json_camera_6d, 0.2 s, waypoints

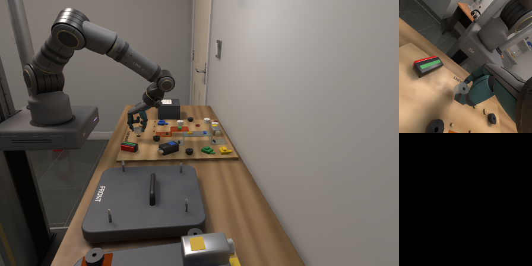R -238 -15 916, -4 92 40, -100 -6 3, 14, tips 13 21 104, 13 56 105, 6 37 56. Base. Camera 424, 5 -91 -40
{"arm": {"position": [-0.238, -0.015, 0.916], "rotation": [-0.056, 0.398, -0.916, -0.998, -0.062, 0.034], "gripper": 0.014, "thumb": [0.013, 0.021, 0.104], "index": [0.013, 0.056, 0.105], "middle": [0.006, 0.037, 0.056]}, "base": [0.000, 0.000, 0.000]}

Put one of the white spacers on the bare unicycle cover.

{"arm": {"position": [-0.232, -0.006, 0.852], "rotation": [-0.449, 0.338, -0.827, -0.893, -0.215, 0.396], "gripper": 0.000, "thumb": [0.013, 0.032, 0.102], "index": [0.014, 0.045, 0.102], "middle": [0.006, 0.037, 0.054]}, "base": [0.000, 0.000, 0.000]}
